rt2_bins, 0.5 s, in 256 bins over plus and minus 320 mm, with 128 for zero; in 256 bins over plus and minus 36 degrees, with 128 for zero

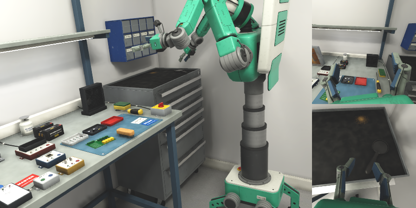R 631 -358 192, 66 -12 -75, -31 -94 -12, 47. L 410 493 417, 100 4 -7, 6 -97 25, 116. Base. Camera -417 1630 534, 54 -79 -29, -84 -53 -10

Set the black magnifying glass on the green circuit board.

0 138 111 121 118 154 75 151 128 128 128 128 128 128 0 128 128 128
